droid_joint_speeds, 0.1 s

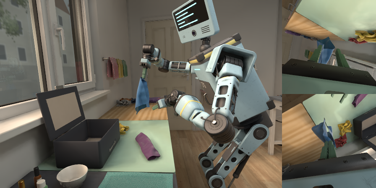R joints 121 28 -68 98 90 -100 81, 525 -92 344, 21 17 -96, 18 96 21, 2. L joints 46 41 -46 137 25 -51 22, 431 55 143, 60 -67 -44, 75 66 0, 46. Torso joints 409. Base. Camera 396 1146 389, 12 -98 -14, -99 -12 -5

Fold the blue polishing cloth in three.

[-0.01, -0.01, 0.02, -0.03, -0.03, 0.00, 0.56, 1.00, -0.12, -0.27, 0.01, 0.09, -0.39, -0.35, 0.22, 0.59, 0.000, 0.000, 0.000, 0.00]
